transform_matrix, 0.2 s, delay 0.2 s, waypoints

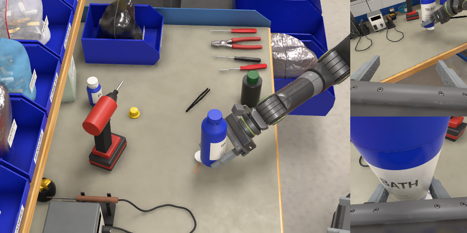R 644 -420 69, 81 -28 -51, -32 -95 0, 67. L 583 -40 148, 42 -85 -31, -90 -34 -27, 110. Camera 1332 245 1387, -41 -49 -77, -75 66 -2
right matrix: 0.482 -0.323 0.815 0.644 -0.165 -0.947 -0.277 -0.420 0.860 -0.001 -0.510 0.069; gripper: 0.067
left matrix: -0.122 -0.901 0.417 0.583 -0.394 -0.341 -0.853 -0.040 0.911 -0.268 -0.314 0.148; gripper: 0.110

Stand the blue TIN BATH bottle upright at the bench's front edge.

right matrix: 0.476 -0.359 0.802 0.509 -0.184 -0.933 -0.308 -0.421 0.860 -0.001 -0.511 0.059; gripper: 0.057
left matrix: -0.122 -0.900 0.418 0.584 -0.394 -0.342 -0.853 -0.040 0.911 -0.269 -0.313 0.149
